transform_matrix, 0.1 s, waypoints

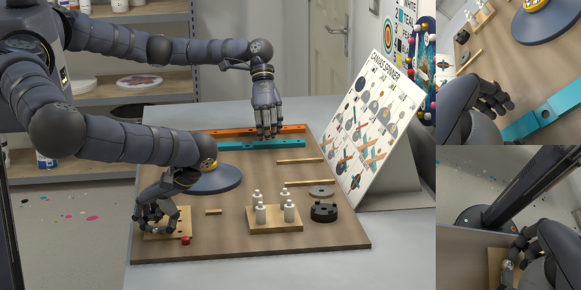R 331 -327 865, 0 0 -100, -87 49 0, 3, tips 18 33 106, 19 59 108, 6 44 68, -10 40 60, -21 40 54. L 607 141 907, 4 0 -100, 4 100 0, 40, tips 15 -19 124, 21 -74 126, 4 -74 125, -12 -75 122, -27 -77 109. Base. Camera 408 -1687 1569, 4 93 -35, 100 -6 -4
right matrix: -0.493 -0.870 0.001 0.331 -0.870 0.493 -0.002 -0.327 0.001 -0.002 -1.000 0.865; gripper: 0.003; thumb: 0.018 0.033 0.106; index: 0.019 0.059 0.108; middle: 0.006 0.044 0.068; ring: -0.010 0.040 0.060; little: -0.021 0.040 0.054
left matrix: -0.998 0.044 0.042 0.607 0.044 0.999 0.002 0.141 -0.041 0.004 -0.999 0.907; gripper: 0.040; thumb: 0.015 -0.019 0.124; index: 0.021 -0.074 0.126; middle: 0.004 -0.074 0.125; ring: -0.012 -0.075 0.122; little: -0.027 -0.077 0.109
base: 0.000 0.000 0.000

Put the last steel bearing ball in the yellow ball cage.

right matrix: -0.499 -0.867 0.000 0.331 -0.867 0.499 -0.002 -0.326 0.002 -0.001 -1.000 0.873; gripper: 0.000; thumb: 0.018 0.035 0.105; index: 0.019 0.055 0.106; middle: 0.006 0.044 0.065; ring: -0.010 0.040 0.059; little: -0.021 0.041 0.052
left matrix: -0.998 0.044 0.041 0.608 0.044 0.999 0.002 0.141 -0.041 0.004 -0.999 0.907; index: 0.021 -0.075 0.126; middle: 0.004 -0.075 0.125
